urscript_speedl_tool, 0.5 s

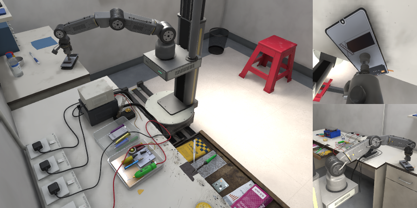R -585 799 1323, 0 100 0, -97 0 23, 0. Base. Camera 863, -1 67 74, 100 1 0

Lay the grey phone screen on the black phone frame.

speedl(in_tool([0.000, 0.000, 0.030, 0.01, -0.01, -0.01]), a=5)
rq_move(255)
set_base([0.000, 0.000, 0.000])
